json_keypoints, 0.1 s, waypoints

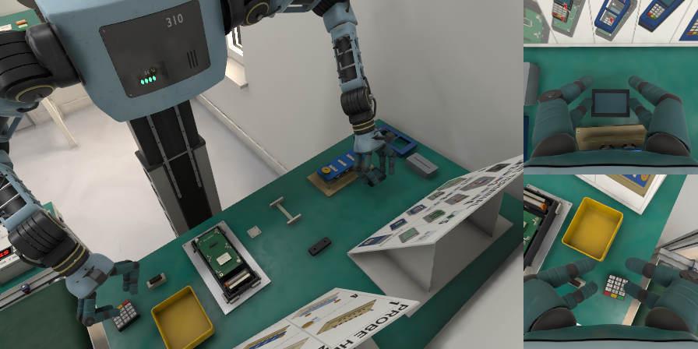R 339 -298 99, 50 23 -84, 42 -91 -1, 32, tips 19 -24 109, 19 24 109, -19 25 109, -19 -25 109. L 415 414 68, 58 -4 -81, -7 -100 0, 46, tips 19 31 131, 19 -31 131, -19 -35 131, -19 35 132. Base. Camera 726 -189 741, -57 37 -73, 60 80 -6
{"right": {"points": [279.8, -326.0, 199.6, 328.5, -274.5, 99.3, 350.2, -321.9, 99.0], "thumb": [18.6, -24.2, 109.1], "index": [18.6, 24.1, 109.1], "middle": [-18.6, 24.7, 109.3], "ring": [-18.6, -24.9, 109.3]}, "left": {"points": [345.0, 418.2, 165.7, 412.7, 380.9, 68.2, 417.0, 446.4, 68.2], "thumb": [18.5, 31.2, 130.8], "index": [18.6, -30.7, 131.2], "middle": [-18.6, -34.7, 131.5], "ring": [-18.6, 34.7, 131.5]}, "base": [0.0, 0.0, 0.000]}

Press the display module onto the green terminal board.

{"right": {"points": [280.1, -326.0, 199.8, 328.5, -274.4, 99.3, 350.3, -322.2, 99.0], "thumb": [18.6, -24.5, 108.9], "index": [18.6, 24.2, 109.1], "middle": [-18.6, 24.6, 109.1], "ring": [-18.6, -24.9, 109.1]}, "left": {"points": [335.6, 338.6, 169.1, 402.3, 300.2, 71.3, 407.1, 366.0, 71.0], "thumb": [18.5, 31.4, 130.9], "index": [18.6, -31.1, 130.9], "middle": [-18.6, -19.6, 129.5], "ring": [-18.6, 19.7, 128.5]}, "base": [0.3, 0.2, 0.000]}
